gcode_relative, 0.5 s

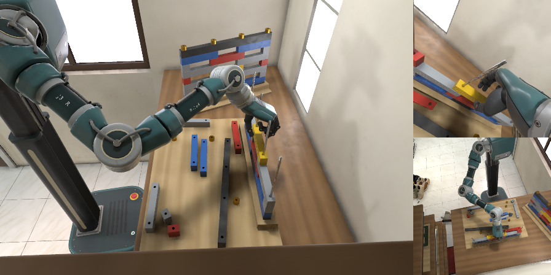R 669 -231 179, 0 -9 -100, 99 -15 2, 33, tips 15 23 124, 24 71 125, 7 71 126, -10 40 66, -21 38 58. Base. Camera 417 -797 743, 11 71 -70, 99 -17 -2

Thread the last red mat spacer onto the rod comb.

G91 G1 X-82.8 Y-3.7 Z13.2 A4.2 B0.6 C4.3 S32.4
M100 (little) -0.3 1.0 1.2
